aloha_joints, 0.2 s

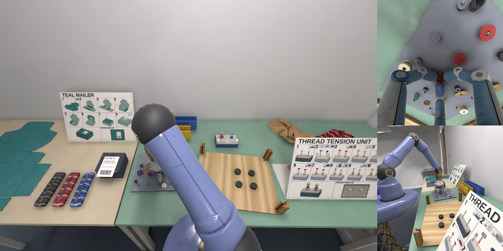R joints -28 45 -14 108 19 30 7, 484 127 17, -1 -1 -100, 99 -11 -1, 16, tips 0 -16 132, 14 8 132, -14 8 132. Torso joints 580. Base. Camera 18 126 789, 69 -22 -69, -31 -95 0
[-0.487, 0.786, -0.242, 1.880, 0.336, 0.525, 0.126, 0.11, 0.000, -0.016, 0.132, 0.014, 0.008, 0.132, -0.014, 0.008, 0.132, 0.580, 0.000, 0.000, 0.000]

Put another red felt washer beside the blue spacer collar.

[-0.487, 0.787, -0.242, 1.880, 0.336, 0.525, 0.126, 0.01, 0.000, -0.013, 0.130, 0.010, 0.006, 0.129, -0.009, 0.005, 0.129, 0.580, 0.000, 0.000, 0.000]
